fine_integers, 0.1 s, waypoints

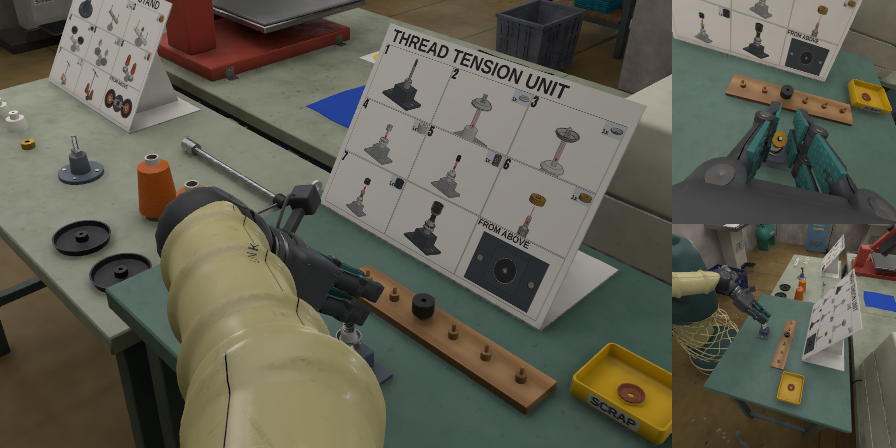R 693 -213 109, 75 -2 -66, -3 -100 0, 19. Camera 251 -683 620, 56 63 -54, 75 -67 0
69318,-21337,10930,28565,-425,12866,1883

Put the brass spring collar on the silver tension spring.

69325,-21379,10532,28535,-526,12864,1391
